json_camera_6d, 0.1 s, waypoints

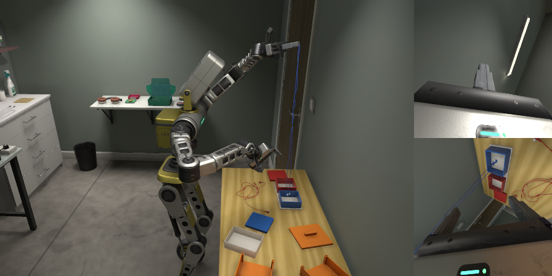R 297 115 1486, 63 37 68, -69 66 29, 110. L 383 -402 1345, 68 4 -74, -71 29 -64, 0. Base. Camera 1801, -1 -91 -41
{"right": {"position": [0.297, 0.115, 1.486], "rotation": [0.341, 0.657, -0.673, -0.695, 0.658, 0.291], "gripper": 0.110}, "left": {"position": [0.383, -0.402, 1.345], "rotation": [-0.188, -0.956, -0.227, -0.713, 0.292, -0.638], "gripper": 0.000}, "base": [0.000, 0.000, 0.000]}

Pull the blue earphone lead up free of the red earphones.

{"right": {"position": [0.297, 0.115, 1.486], "rotation": [0.344, 0.655, -0.672, -0.696, 0.659, 0.286], "gripper": 0.110}, "left": {"position": [0.383, -0.402, 1.345], "rotation": [-0.188, -0.956, -0.227, -0.713, 0.292, -0.638], "gripper": 0.000}, "base": [-0.001, 0.000, 0.001]}
